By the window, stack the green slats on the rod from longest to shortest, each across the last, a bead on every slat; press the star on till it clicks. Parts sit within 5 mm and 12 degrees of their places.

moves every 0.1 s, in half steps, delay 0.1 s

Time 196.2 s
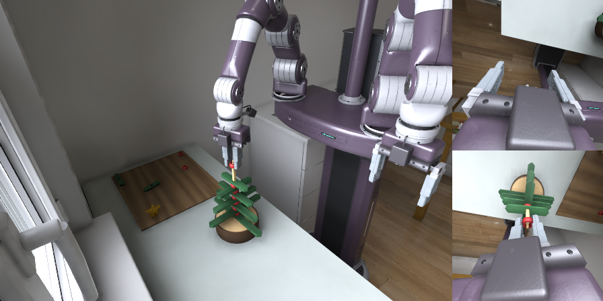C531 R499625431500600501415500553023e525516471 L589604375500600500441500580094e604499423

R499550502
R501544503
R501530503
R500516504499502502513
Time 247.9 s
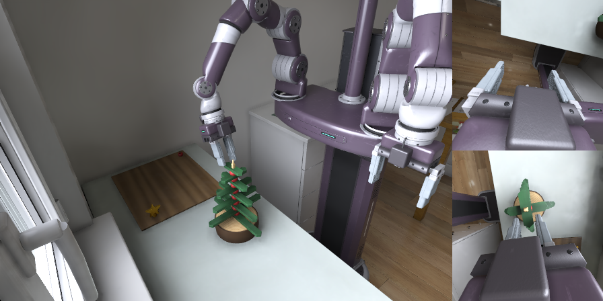C531 R494622437523593471423499437033e518517485 L589605375500600500441500580094e604501424

R475510541510524515500
R473514544511528518500
R472518546512532520500
R472520546513532521500
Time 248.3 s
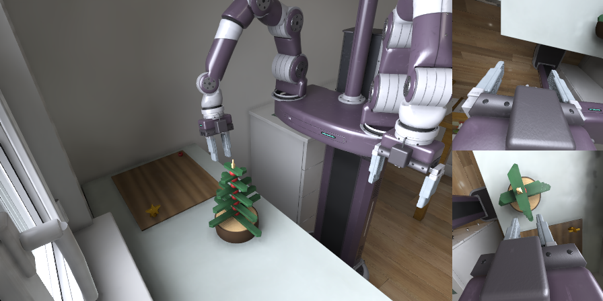C531 R489624445507597475413494452037e520515488 L589605375500600500441500580094e604501424

R472520546512532519500
R472520546511532518500
R472520546508534518500
R472522549504536514500
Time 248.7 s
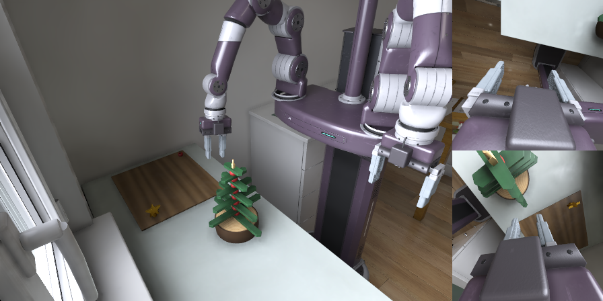C531 R483629455489598484405485473037e519515489 L589605375500600500441500580094e604501424

R471524550497536510500
R469526554493536508500
R469526554492538507500
R470526557492538507500
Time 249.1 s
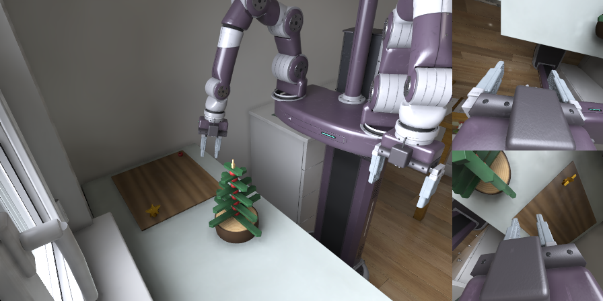C531 R476635467478596486402478504037e515517492 L589605375500600500441500580094e604501424

R469524558492538507500
R469526558492538507500
R468526557491536508500
R467526559489536507500
